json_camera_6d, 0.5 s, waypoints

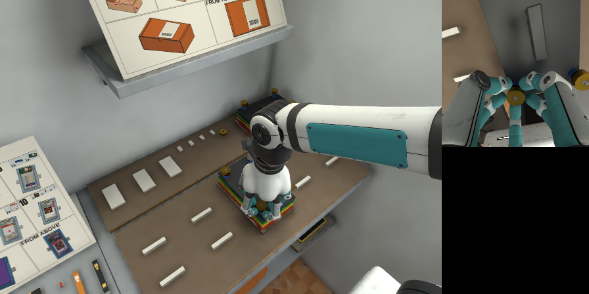R 97 139 628, 1 71 71, 85 37 -38, 29, tips 0 -21 146, 21 -6 145, 14 18 146, -13 18 146, -20 -8 146. Base. Camera 648, -1 -71 -70
{"arm": {"position": [0.097, 0.139, 0.628], "rotation": [0.534, -0.602, 0.594, 0.846, 0.371, -0.384], "gripper": 0.029, "thumb": [0.000, -0.021, 0.146], "index": [0.021, -0.006, 0.145], "middle": [0.014, 0.018, 0.146], "ring": [-0.013, 0.018, 0.146], "little": [-0.020, -0.008, 0.146]}, "base": [0.000, 0.000, 0.000]}

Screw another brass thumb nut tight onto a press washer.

{"arm": {"position": [0.097, 0.140, 0.628], "rotation": [0.048, -0.707, 0.706, 0.999, 0.027, -0.041], "gripper": 0.031, "thumb": [0.000, -0.023, 0.147], "index": [0.022, -0.007, 0.145], "middle": [0.013, 0.019, 0.147], "ring": [-0.014, 0.019, 0.146], "little": [-0.023, -0.008, 0.147]}, "base": [0.000, 0.000, 0.000]}
